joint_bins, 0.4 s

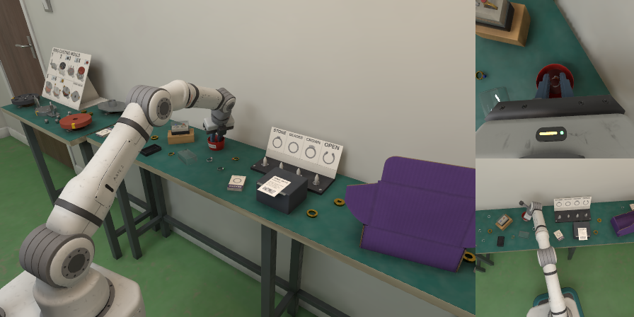R joints 2 52 60 -152 -55 -67, 818 55 837, 28 37 -89, 78 -62 -1, 20. Torso joints 352. Base. Camera -222 -592 1442, 77 41 -50, 45 -89 -3

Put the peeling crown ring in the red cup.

128 130 130 129 131 126 40 128 128 128 128
